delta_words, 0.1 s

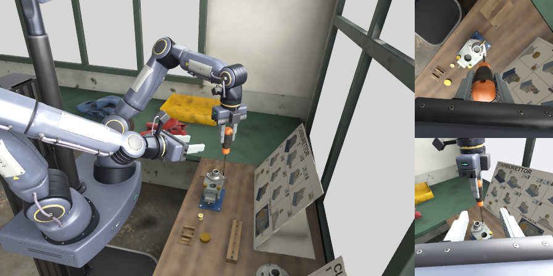R -19 444 732, 69 30 66, 69 0 -72, 54. L 94 499 869, 0 100 0, 89 0 46, 33. Base. Camera 757, 3 50 87, 100 -5 0

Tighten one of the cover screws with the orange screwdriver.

R right 0 tipaway 0 L left 1 near 1 ccw 31 close 33 B500500500
